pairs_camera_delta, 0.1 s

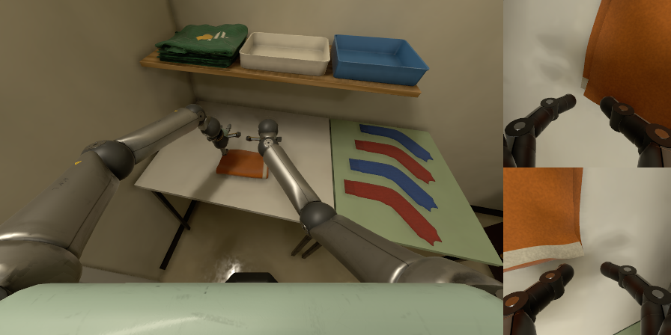R 82 -102 872, 9 17 98, 1 -99 17, 27, tips 0 -23 145, 23 102 129, 0 22 146, -23 102 129. L -128 -110 884, 12 18 98, 5 98 -19, 25, tips 0 23 145, 23 -103 129, 0 -19 147, -23 -103 129. Base. Head 0 53. Camera 1467, 0 -60 -80

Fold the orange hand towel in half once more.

R: position x=+1 y=-4 z=+4 rotation rx=+0.4 ry=-1.4 rz=-5.2 grip=-7 thumb thumb_x=+0 thumb_y=+4 thumb_z=+0 index index_x=+0 index_y=+0 index_z=+0 middle middle_x=+0 middle_y=-4 middle_z=+0 ring ring_x=+0 ring_y=+0 ring_z=+0 | L: position x=+1 y=-4 z=+1 rotation rx=+0.4 ry=-2.7 rz=-6.1 grip=-8 thumb thumb_x=+0 thumb_y=-4 thumb_z=+0 index index_x=+0 index_y=+0 index_z=+0 middle middle_x=+0 middle_y=+5 middle_z=+0 ring ring_x=+0 ring_y=+0 ring_z=+0 | base forward=+0 left=+0 turn_left=+0.0 | head pan=-0.1 tilt=+0.0
